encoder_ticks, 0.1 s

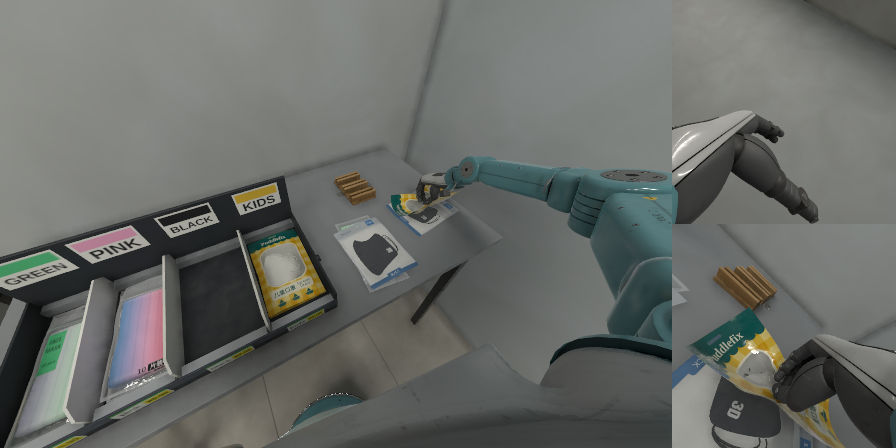R joints 73 61 -91 58 100 -29 -13, 572 -514 28, 2 0 -100, 100 6 1, 2, tips 16 41 121, 21 59 124, 5 58 123. L joints 140 62 -24 134 69 -115 136, 207 298 752, 83 -50 24, -45 -86 -24, 96, tips 15 12 123, 21 -106 124, 4 -106 125. Torso joints 340. Base. Head -20 48. Camera 131 -27 555, 63 -23 -74, -34 -94 0
2880,2745,1008,2709,3191,1721,1898,2,16,41,121,21,59,124,5,58,123,3641,2753,1780,3575,2831,738,3593,96,15,12,123,21,-106,124,4,-106,125,340,0,0,2048,1821,2594

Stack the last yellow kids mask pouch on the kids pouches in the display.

2916,2766,994,2743,3169,1698,1929,0,17,46,120,21,53,122,5,57,123,3640,2753,1780,3576,2831,738,3594,96,15,12,123,21,-106,124,4,-106,125,341,0,0,2048,1822,2595
